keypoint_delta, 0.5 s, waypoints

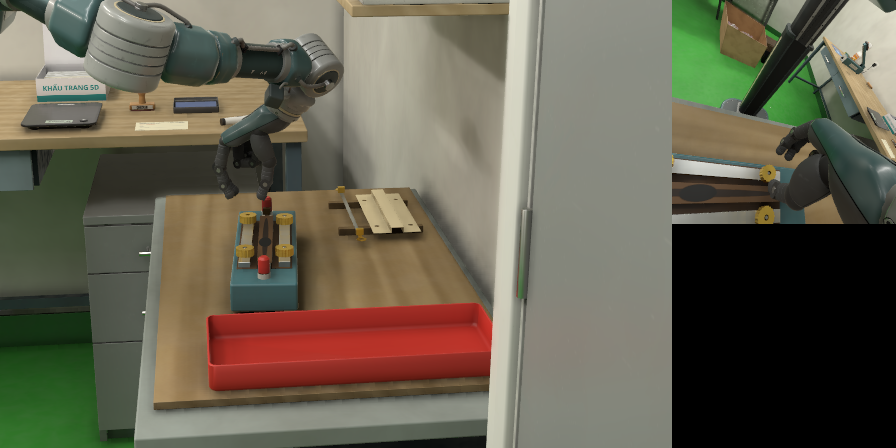R -135 503 1631, 1 100 0, -94 1 34, 34, tips 15 22 124, 24 72 126, 6 72 125, -10 40 66, -21 39 59. Base. Camera 623, 0 32 95, 100 0 0

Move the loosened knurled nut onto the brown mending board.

R500502501467500466534500531i500500500m500500500r500500500l500500500 B500500500
